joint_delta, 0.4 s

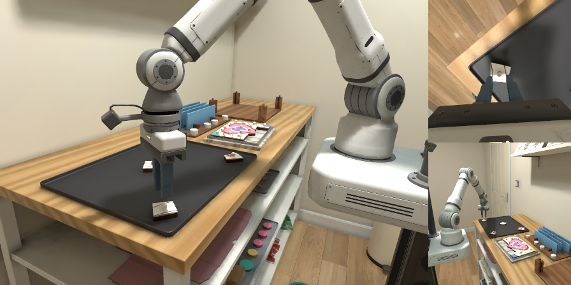R joints -52 39 95 1 46 -7, 408 454 944, -1 0 -100, 86 -51 -1, 26. Torso joints 538. Base. Camera 107 847 1200, 42 -85 -31, -89 -45 4

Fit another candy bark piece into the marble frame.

R500515506500479500500 B500500500
